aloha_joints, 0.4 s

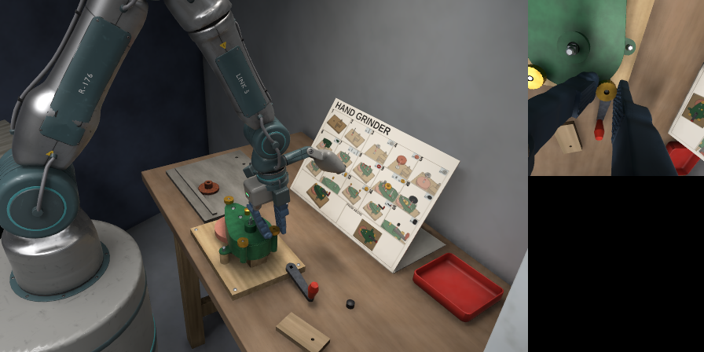R joints 28 28 127 3 17 85, 436 -207 114, 13 -5 -99, 90 -42 14, 23. Torso joints 257. Base. Camera -213 -674 759, 66 52 -54, 62 -78 1
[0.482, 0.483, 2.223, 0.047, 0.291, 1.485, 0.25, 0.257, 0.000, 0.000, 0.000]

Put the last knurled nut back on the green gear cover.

[0.440, 0.488, 2.211, -0.280, 0.347, 2.620, 0.12, 0.257, 0.000, 0.000, 0.000]
